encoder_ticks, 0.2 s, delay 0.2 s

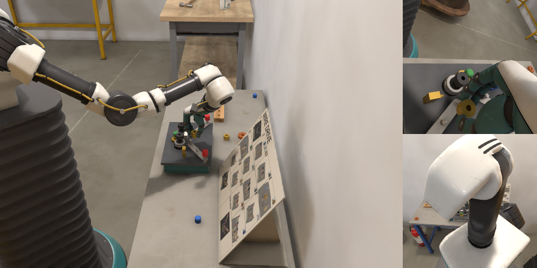R joints 43 25 59 56 -113 -98, 497 -352 944, 0 0 -100, -12 99 0, 19, tips 15 28 124, 24 62 125, 6 62 125, -10 43 56, -22 42 51. Torso joints 443. Base. Camera -188 -1214 1696, 53 63 -57, 77 -64 0
2532,2334,2719,2689,765,933,19,15,28,124,24,62,125,6,62,125,-10,43,56,-22,42,51,443,0,0,2048

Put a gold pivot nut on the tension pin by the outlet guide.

2532,2334,2720,2689,765,934,4,16,40,121,23,56,124,6,57,123,-11,43,55,-21,41,52,443,-17,-28,2065
